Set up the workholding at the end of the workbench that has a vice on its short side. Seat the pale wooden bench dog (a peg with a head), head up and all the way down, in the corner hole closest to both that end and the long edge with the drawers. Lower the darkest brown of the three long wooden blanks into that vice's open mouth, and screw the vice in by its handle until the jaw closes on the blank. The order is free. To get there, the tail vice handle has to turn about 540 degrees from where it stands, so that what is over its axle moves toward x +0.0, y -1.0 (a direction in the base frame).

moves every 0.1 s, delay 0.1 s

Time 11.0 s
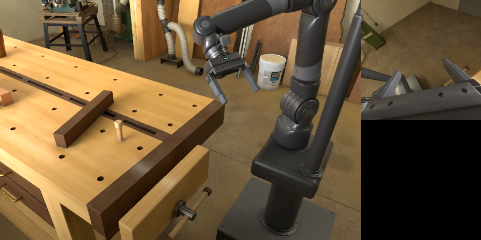C534 R544596424544562435416504446110e610542495

hold
R494501502500499503500
R484504506501497508500
R471507511502494514500
R461510515502492520491
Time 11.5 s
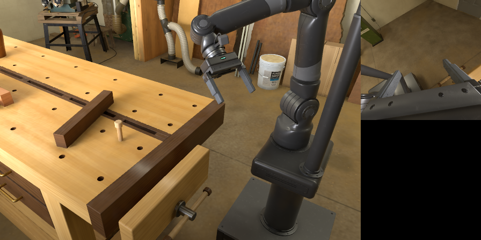C534 R538598427540567438418497443110e608542494

R453512518503490523500
R449512519504489525482
R447512519505488525500
R447512520506487525473
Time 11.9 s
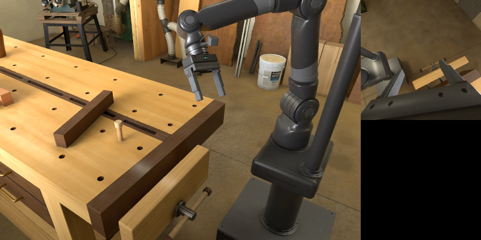C534 R518602434525580446433474431084e599544492

R447512521507487524500
R447512521508486523483
R447511520509485523500
R447512520510485522500
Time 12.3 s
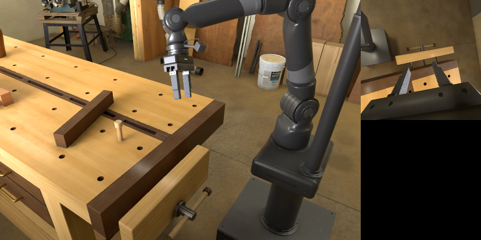C534 R496607442506590458459464416058e589546490

R447511520511485522500
R446511521512485521500
R447510521513484520500
R447510521514484519500e476512491
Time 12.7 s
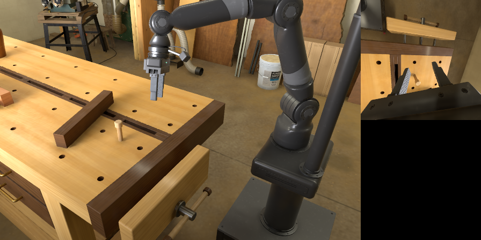C534 R477611449489595470484468406058e582549489

R447510520515484518500
R447510520516484517500
R449516519515486515500
R453524514513488513500
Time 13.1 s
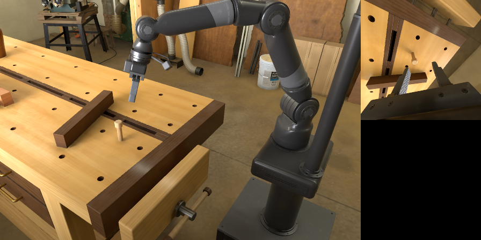C534 R453616457469594487514491401058e569556485

R464528508509492509500
R479524503
R490516500
R496510499
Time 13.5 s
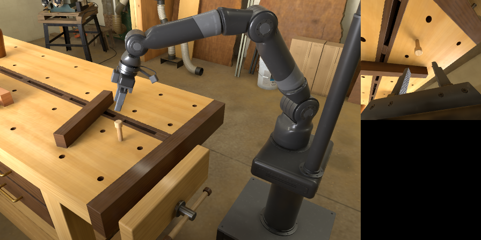C534 R442625459463592492522500402058e562561484

hold
R500501500
R500500500
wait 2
R502509501500500500497
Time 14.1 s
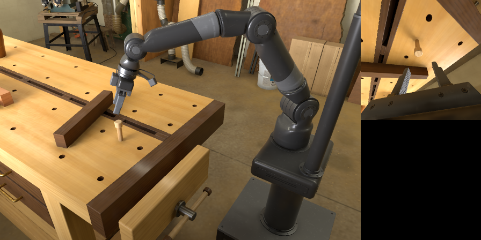C534 R442627459463592491522500402058e561561484

R504520502500500500492
R505532502
R504535502500500500489
R500532501
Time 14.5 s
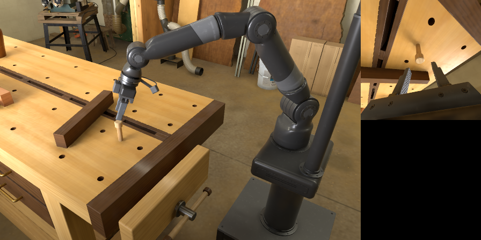C534 R443638460463592491522500402047e561561484

R497523500
R497512499
R499504500
hold
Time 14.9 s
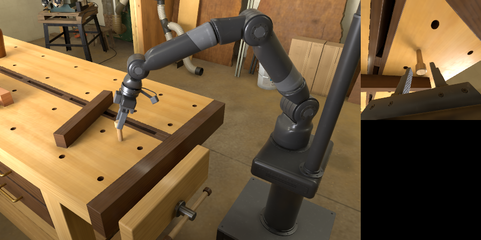C534 R442644460463592491522500402047e559563483

R500500500501500500460
R500500500501500500460
R500500500500500500460
hold
R500499500500500500460
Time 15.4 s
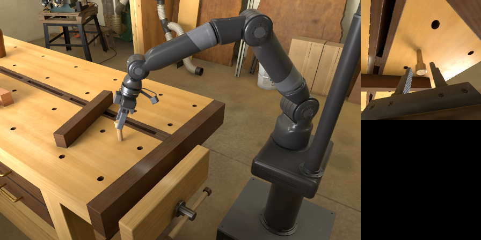C534 R442644460463592492522500402038e559563483

R500499500500500500467
hold
hold
hold
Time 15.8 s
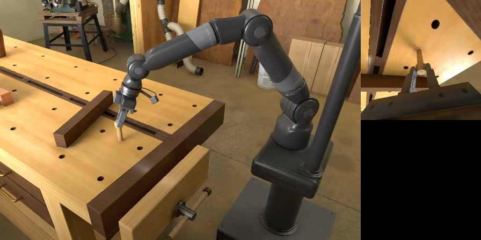C534 R442644460463592492522500402026e559563483

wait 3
R499488494
R498477485501500500500
R496470469503498501500
R494474455505495501500
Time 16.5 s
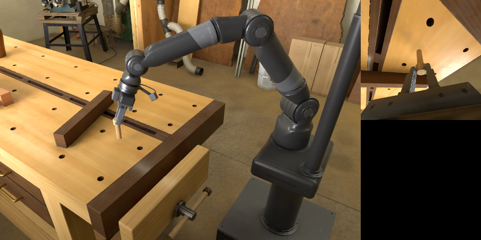C534 R441636454462592493522502403026e559563481

R492484443507492502500
R491495438508491503500
R491500435509491504500
R491501435509491504500
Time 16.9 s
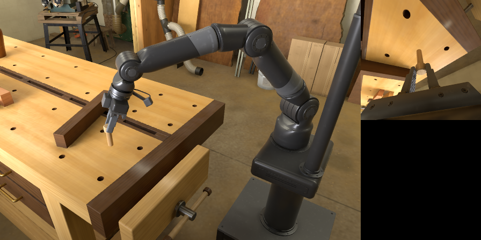C534 R439632430460591499533513407026e555571468

R492503437509491503500
R492505444507492502500
R494509460505495502500
R496513478
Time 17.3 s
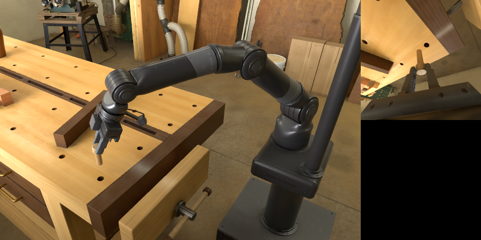C534 R436634408457590504542524412026e549584454

R499511490
R499506496500499500500
R500502498
hold
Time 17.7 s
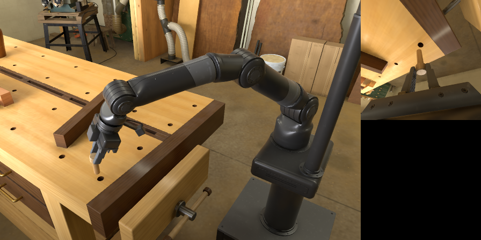C534 R436638405456590504543525413026e549586452

hold
hold
R502507502
R504513503500501500500
R504515503
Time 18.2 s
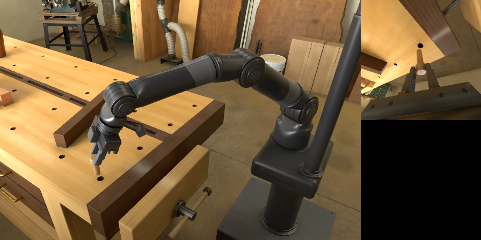C534 R436640405456590504542525413026e549585453

R502511501
R501507500
R501505498
R501504497
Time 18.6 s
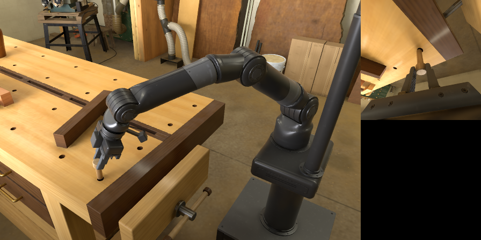C534 R437644405456590504542525413026e550585452

R502503497
R502503497499500499500
R502504498497500498500
R499505503492500495500
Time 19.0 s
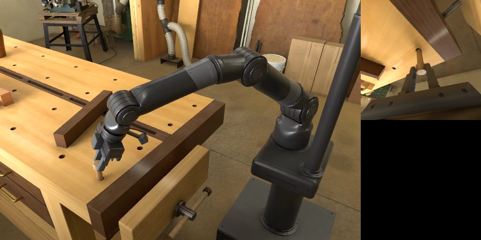C534 R437645404456590503542524412026e550585452

R498504507488500493500e491498517
R496503510485500492500
R496501510486500494500
R497501507491500496500
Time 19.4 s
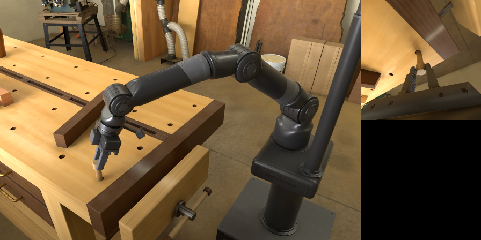C534 R436646408465593487544504410026e546584460

hold
hold
hold
R500511501
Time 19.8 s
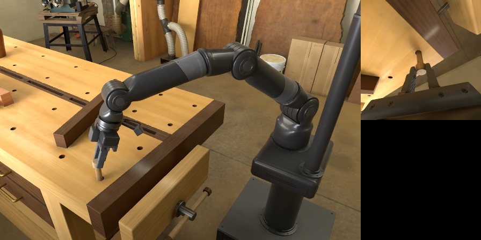C534 R435646408466593484544500410026e545584462

R500522501
R500530501
R500528501
R500523501
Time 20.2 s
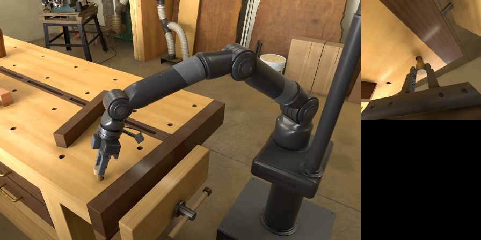C534 R435656408466593484544500410026e544585462

R500516501
R501510501
hold
hold
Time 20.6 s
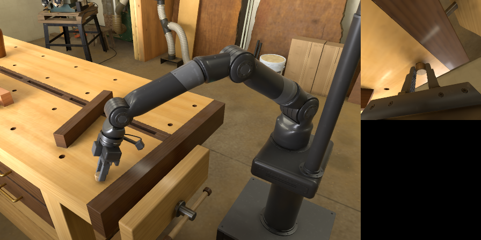C534 R435660408466592483544500410026e544586461

hold
R500500500500500500500
hold
hold
hold
R500499500500500500518
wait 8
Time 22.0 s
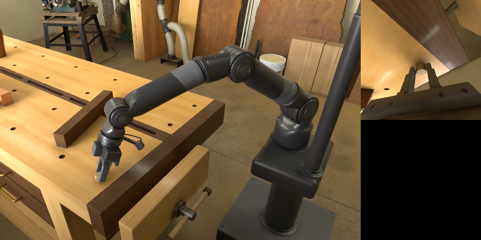C534 R435660408466593483544500410038e544586461

hold
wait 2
R501487501
R501474503
R498458514501497501500
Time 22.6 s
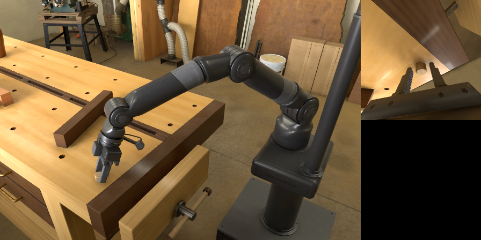C534 R435659408466593483544500410044e544586461

R494455527501494501505
R490463546500489503500
R488481558500486504509
R486492567501485505500
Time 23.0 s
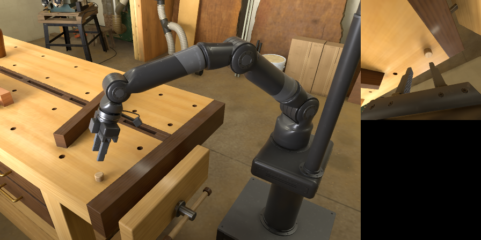C534 R433642418465592481551502414048e545580469

R487495566501484505503
R486496567500484505500
R487495567500484505503
R487496567501485505500
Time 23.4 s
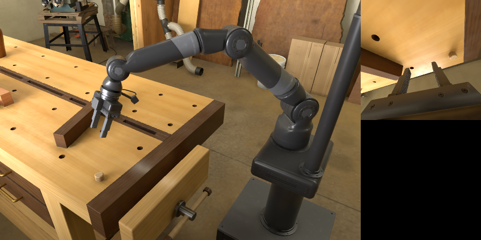C534 R426639448463589473570508429059e544575492

R487496566501484505504
R486496566500484505500
R486496566500484505503
R487496566501484505500
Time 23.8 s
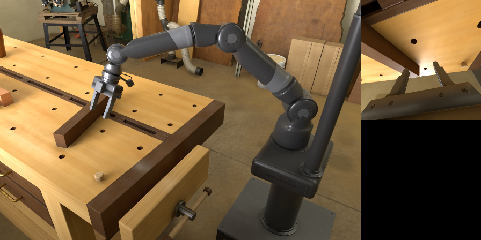C534 R421638475464587466583514446066e541579509

R487496565501484505503
R487496563500485505500
R488497558500487504500
R491502541501490503500
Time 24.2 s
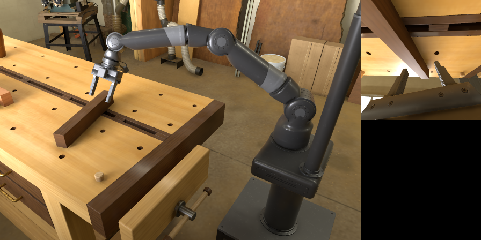C534 R415636502466585460591520465069e534592522

R493506522501493502500
R496506507
R497504504
hold
